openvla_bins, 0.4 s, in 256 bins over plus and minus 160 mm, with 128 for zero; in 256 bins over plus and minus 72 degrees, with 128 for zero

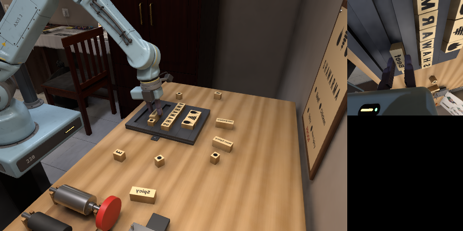R -54 -15 772, 19 86 47, 90 3 -43, 21. Base. Camera 449, -1 -84 -54

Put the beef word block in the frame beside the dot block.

131 136 129 134 121 140 46 128 128 128
